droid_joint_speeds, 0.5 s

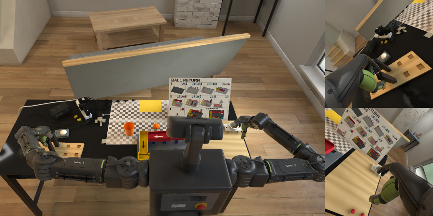R joints 82 92 -83 127 67 -61 42, 404 -370 222, -2 0 -100, 100 -1 -2, 72, tips 15 3 125, 24 91 125, 6 90 125, -10 40 66, -21 39 60. L joints 87 86 -108 51 135 -47 -55, 399 702 139, 1 0 -100, -100 4 -1, 18, tips 15 -24 124, 15 -70 125, 7 -43 74, -10 -40 66, -22 -39 59. Torso joints 383. Base. Camera -424 151 1247, 70 -6 -71, -4 -100 5

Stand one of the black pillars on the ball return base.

[0.00, 0.00, 0.00, 0.00, 0.00, 0.00, 0.00, 0.24, 0.000, 0.000, 0.000, 0.000, 0.000, 0.000, 0.000, 0.000, 0.000, 0.000, 0.000, 0.000, 0.000, 0.000, 0.000, -0.01, 0.00, -0.01, 0.00, 0.02, 0.01, -0.01, 1.00, -0.001, -0.012, 0.000, 0.000, 0.013, 0.000, 0.000, 0.000, 0.000, 0.000, 0.000, 0.000, 0.000, 0.000, 0.000, 0.000, 0.000, 0.000, 0.000]
